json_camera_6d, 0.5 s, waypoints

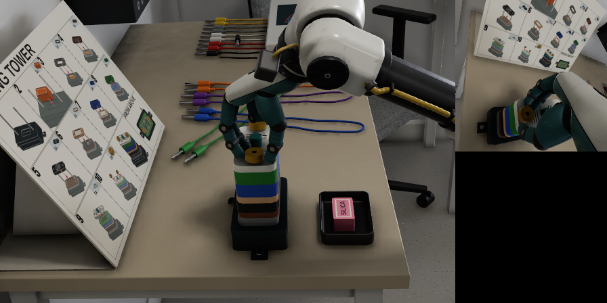R 39 -2 885, 9 87 49, -80 -24 55, 29, tips 15 26 124, 24 70 125, 6 70 125, -10 40 60, -21 41 54. Base. Camera 1441, -8 -87 -50
{"arm": {"position": [0.039, -0.002, 0.885], "rotation": [-0.596, 0.442, -0.671, -0.799, -0.236, 0.554], "gripper": 0.029, "thumb": [0.015, 0.026, 0.124], "index": [0.024, 0.070, 0.125], "middle": [0.006, 0.070, 0.125], "ring": [-0.010, 0.040, 0.060], "little": [-0.021, 0.041, 0.054]}, "base": [0.000, 0.000, 0.000]}

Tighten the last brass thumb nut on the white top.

{"arm": {"position": [0.038, -0.002, 0.887], "rotation": [0.467, 0.405, -0.786, -0.880, 0.299, -0.369], "gripper": 0.033, "thumb": [0.015, 0.023, 0.124], "index": [0.024, 0.070, 0.125], "middle": [0.006, 0.070, 0.125], "ring": [-0.010, 0.040, 0.063], "little": [-0.021, 0.040, 0.058]}, "base": [0.000, 0.000, 0.000]}
